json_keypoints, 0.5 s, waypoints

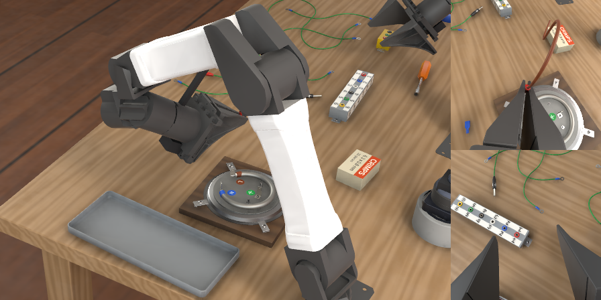R 318 -374 118, 53 46 -71, 72 -69 9, 75. L 343 115 133, -31 -76 -56, -90 43 -7, 4. Camera -190 973 796, 44 -68 -59, -81 -58 6
{"right": {"points": [254.4, -428.7, 203.8, 283.8, -340.7, 114.1, 351.9, -406.4, 122.3]}, "left": {"points": [380.8, 207.2, 200.0, 332.4, 120.4, 131.6, 353.7, 110.4, 133.4]}}

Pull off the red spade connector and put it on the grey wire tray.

{"left": {"points": [379.3, 209.9, 200.3, 333.3, 122.3, 131.5, 351.1, 113.5, 133.8]}}
